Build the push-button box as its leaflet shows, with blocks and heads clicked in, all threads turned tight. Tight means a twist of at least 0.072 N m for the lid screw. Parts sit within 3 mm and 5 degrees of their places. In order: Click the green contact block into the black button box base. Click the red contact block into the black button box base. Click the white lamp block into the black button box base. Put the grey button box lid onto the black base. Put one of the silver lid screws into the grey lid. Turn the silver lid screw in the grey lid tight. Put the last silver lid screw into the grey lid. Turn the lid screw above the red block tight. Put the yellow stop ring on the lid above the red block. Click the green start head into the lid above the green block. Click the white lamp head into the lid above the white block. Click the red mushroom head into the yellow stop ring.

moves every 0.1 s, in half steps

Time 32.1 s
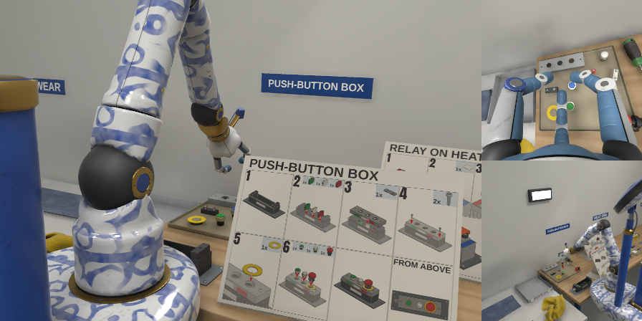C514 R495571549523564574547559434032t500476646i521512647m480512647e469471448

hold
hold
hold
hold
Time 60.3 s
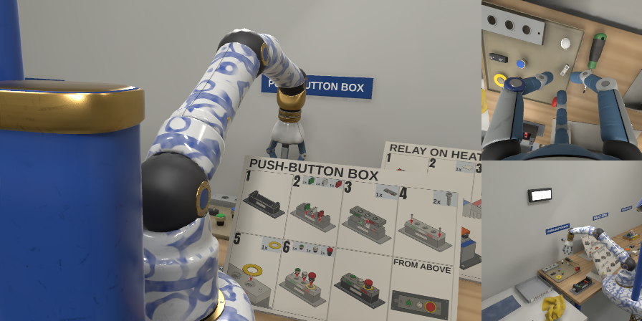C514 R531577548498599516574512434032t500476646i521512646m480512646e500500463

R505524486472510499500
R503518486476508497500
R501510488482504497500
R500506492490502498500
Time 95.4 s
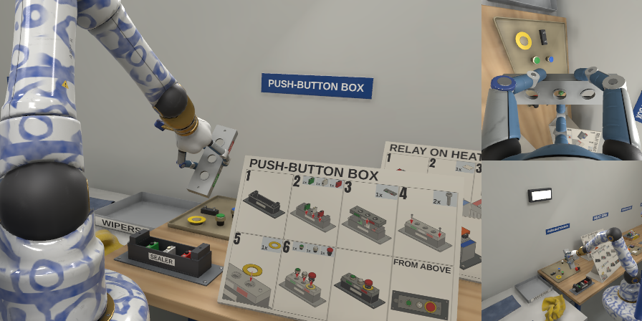C514 R479563523526564572577441524063t500464645i529514645m455524647e429471425

R517516492486530504500
R521520490483538506500
R520524484479546510500e536504512
R518528476475556515500
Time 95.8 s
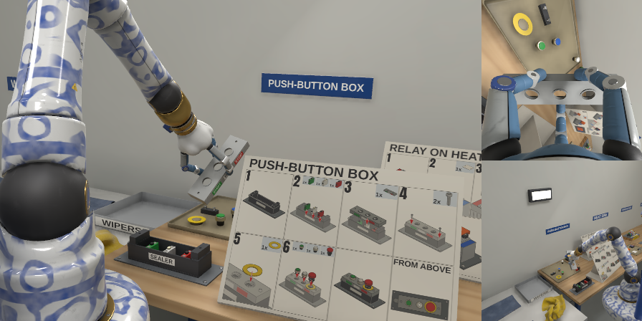C514 R484568520541575553585448507063t500464645i529514645m455524647e433472426

R506534467472564521500
R493540458471574527500e525522542
R474542446470584537500i490497497m521491497e533526541
R446540431473594549500e540522532
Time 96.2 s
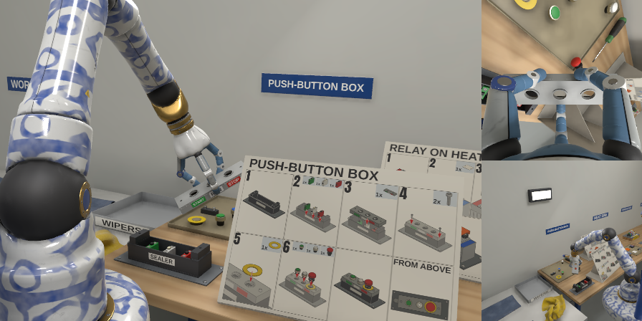C514 R481577509540591512588466467063t500464645i529513645m456524647e438476434

R413528421480600556500e547508509
R395508423488590556500m519489497e546490481
R398490433495570547500i488500497e534478460
R414480449500548534500e521476453
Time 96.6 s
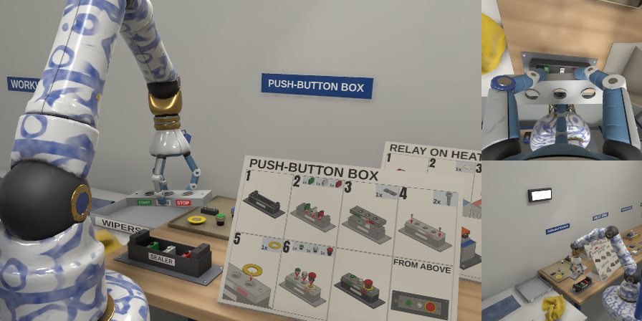C514 R459578493505599491563490423063t500464645i530512645m456524647e446475431

R440480466502530522500e512480462
R468488483501516512500e506490477
R489496493i488500497
Rm518489497
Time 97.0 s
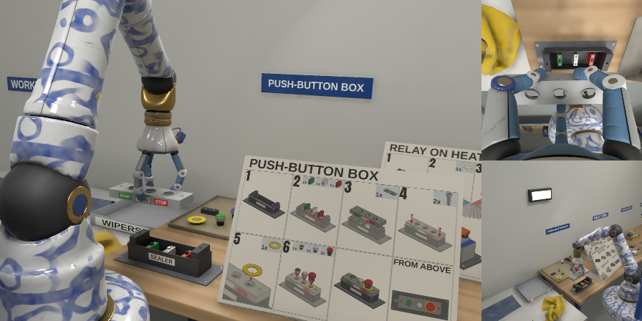C514 R453576490497600492555495417063t500464645i530512645m456524647e448472425

Ri488501497
hold
R506502499i488501497m518488496
R521510492
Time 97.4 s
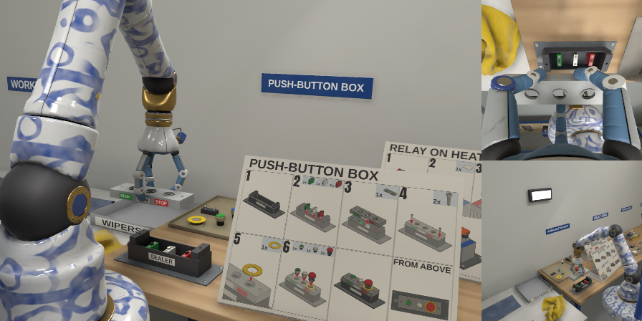C514 R454576490497600492556495417063t500464645i529513645m455523647e448472426

R536524484
R550538478
R550546478
R535548486
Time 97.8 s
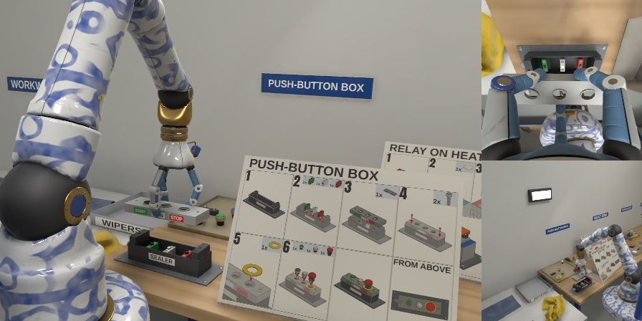C514 R463584486497600492555495417063t500464645i529513645m455523647e451473427

R513540495
R504522498i490498498m521491497
R500506498
hold
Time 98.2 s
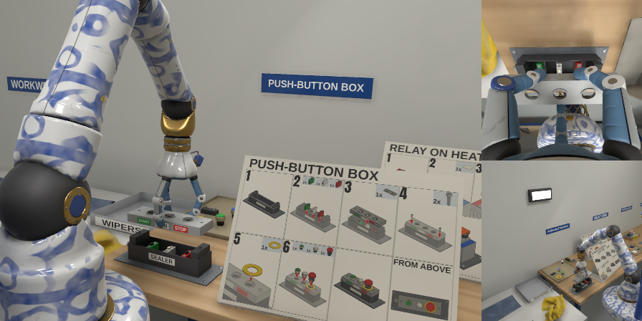C514 R464589485497600492555495417063t500464645i529512645m456524647e453475429

Ri489498497m519489497
R500504500
R498518500i488499497
R498532500
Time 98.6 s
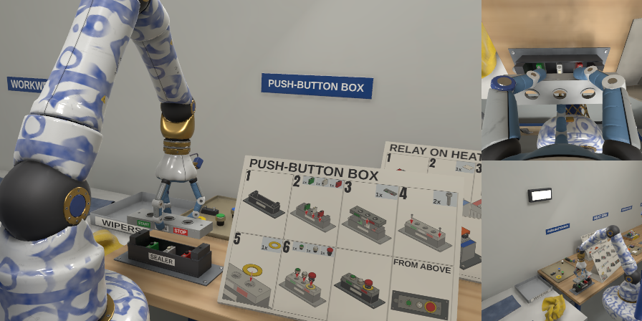C514 R464591485497600492555495417063t500464645i529512645m456524647e453475430

R498538500500502502500i488500497
R498534500m518489497
R498518500
Rm518488497
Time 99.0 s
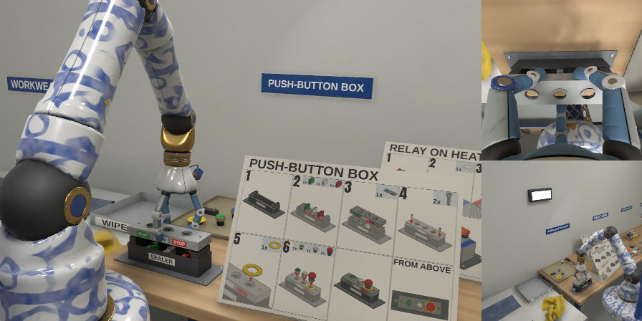C514 R463597486496600492555495416063t500464645i529512645m455524647e454478433

R500498500502500500500
hold
R500500500
hold
R500504498500498500500
